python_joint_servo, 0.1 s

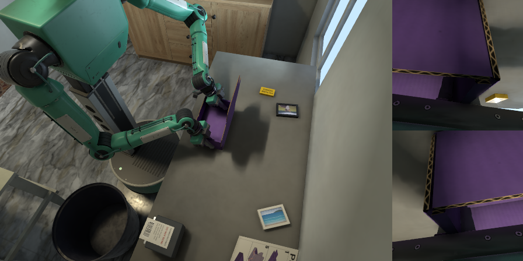R joints 16 5 -41 91 -3 -73 34, 581 -11 846, 53 9 -84, -16 99 0, 9. L joints 35 42 -74 105 11 -73 78, 550 223 847, 54 15 -83, -15 99 8, 13. Torso joints 798. Base. Camera 817 -454 1812, -30 43 -85, 89 45 -9
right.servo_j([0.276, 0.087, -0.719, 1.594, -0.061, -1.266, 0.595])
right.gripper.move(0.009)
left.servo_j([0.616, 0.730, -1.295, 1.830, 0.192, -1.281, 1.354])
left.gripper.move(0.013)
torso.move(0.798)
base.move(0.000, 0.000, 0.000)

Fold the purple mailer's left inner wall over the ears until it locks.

right.servo_j([0.271, 0.095, -0.720, 1.599, -0.063, -1.245, 0.593])
right.gripper.move(0.004)
left.servo_j([0.614, 0.706, -1.315, 1.785, 0.170, -1.310, 1.345])
left.gripper.move(0.010)
torso.move(0.796)
